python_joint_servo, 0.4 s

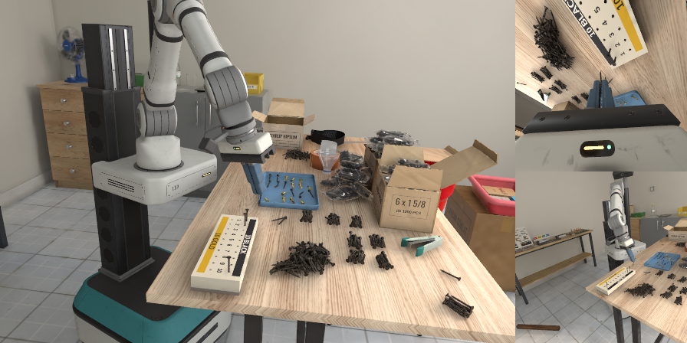R joints 30 28 95 23 56 -128, 586 -223 112, 22 25 -94, -97 13 -19, 2. Torso joints 339. Base. Camera 969 -876 412, -48 81 -33, 85 52 4
arm.servo_j([0.530, 0.494, 1.656, 0.409, 0.970, -2.227])
arm.gripper.move(0.002)
torso.move(0.339)
base.move(0.000, 0.000, 0.000)

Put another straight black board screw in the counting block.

arm.servo_j([0.683, 0.623, 1.500, 0.584, 1.207, -2.237])
arm.gripper.move(0.000)
